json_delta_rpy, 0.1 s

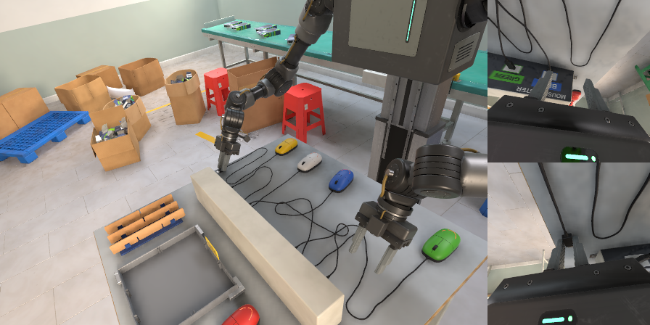R 525 -387 804, 47 5 -88, -12 99 -1, 17. L 502 285 899, 48 0 -88, 0 100 0, 60. Camera 894 507 1502, -38 -72 -59, -82 55 -14

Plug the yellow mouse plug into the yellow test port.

{"right": {"position": {"x": 0.5, "y": 11.2, "z": 15.4}, "rotation": {"roll": 0.1, "pitch": 0.0, "yaw": -0.5}, "grip": 0.00}}
